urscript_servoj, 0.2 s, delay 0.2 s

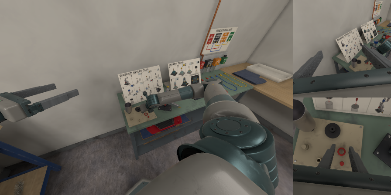R joints 54 64 -81 126 -145 76 84, 544 -359 45, 45 -12 -89, -25 -97 0, 44. L joints 46 25 -18 132 -115 77 12, 582 37 435, 50 -82 -28, -84 -53 6, 128. Torso joints 745. Camera 121 -51 688, 58 -44 -68, -60 -80 0
servoj([0.9364, 1.1106, -1.4122, 2.1935, -2.5301, 1.3191, 1.4575]) # right
rq_move(168) # right
servoj([0.8022, 0.4321, -0.3148, 2.3017, -2.0089, 1.3451, 0.2070]) # left
rq_move(0) # left
set_torso([0.745])

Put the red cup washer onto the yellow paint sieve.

servoj([0.8862, 1.0951, -1.4233, 2.1504, -2.5881, 1.2735, 1.4697]) # right
